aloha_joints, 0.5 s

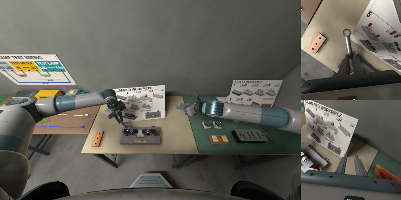R joints 64 62 -91 130 -153 49 58, 579 -212 227, 61 36 -70, 50 -87 0, 28. L joints 66 45 -89 111 -112 81 115, 525 227 123, -1 0 -100, 74 -67 0, 17. Torso joints 929. Base. Head 0 48. Camera 135 -1 793, 67 0 -75, 0 -100 0
[1.146, 0.788, -1.562, 1.931, -1.954, 1.407, 2.008, 0.13, 1.119, 1.084, -1.587, 2.267, -2.662, 0.851, 1.004, 0.22, 0.929, 0.000, 0.000, 0.000, -0.003, 0.838]

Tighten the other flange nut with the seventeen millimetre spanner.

[1.163, 0.793, -1.555, 1.939, -1.936, 1.421, 1.989, 0.00, 1.119, 1.084, -1.587, 2.268, -2.663, 0.852, 1.004, 0.22, 0.929, 0.000, 0.000, 0.000, -0.003, 0.838]
